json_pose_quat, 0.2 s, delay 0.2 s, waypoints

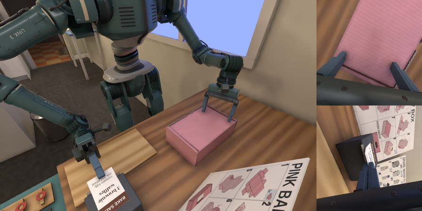R 400 -387 86, 96 -6 -25, 26 0 97, 0. L 483 97 98, 8 -26 -96, -98 -20 -3, 100. Base. Camera 694 -396 514, -62 51 -60, 65 76 -3
{"right": {"position": [0.400, -0.387, 0.086], "rotation": [0.449, 0.574, 0.546, 0.413], "gripper": 0.000}, "left": {"position": [0.483, 0.097, 0.098], "rotation": [0.075, 0.767, -0.627, 0.115], "gripper": 0.100}, "base": [0.000, 0.000, 0.000]}

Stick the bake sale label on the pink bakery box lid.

{"right": {"position": [0.400, -0.369, 0.140], "rotation": [0.450, 0.572, 0.550, 0.410]}, "left": {"position": [0.480, 0.098, 0.085], "rotation": [0.077, 0.769, -0.624, 0.114]}}
